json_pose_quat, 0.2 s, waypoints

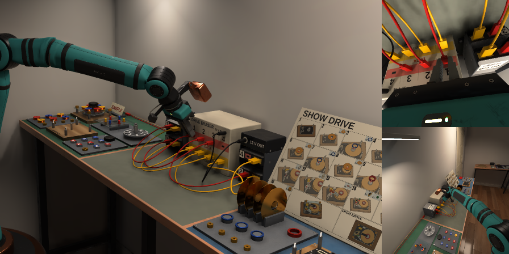R 521 -639 110, 53 -15 -83, 27 96 0, 13. Camera -761 -1619 576, 77 58 -27, 61 -79 3
{"arm": {"position": [0.521, -0.639, 0.110], "rotation": [0.288, 0.128, 0.948, -0.041], "gripper": 0.013}}

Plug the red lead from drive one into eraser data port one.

{"arm": {"position": [0.524, -0.638, 0.108], "rotation": [0.298, 0.130, 0.945, -0.039], "gripper": 0.024}}
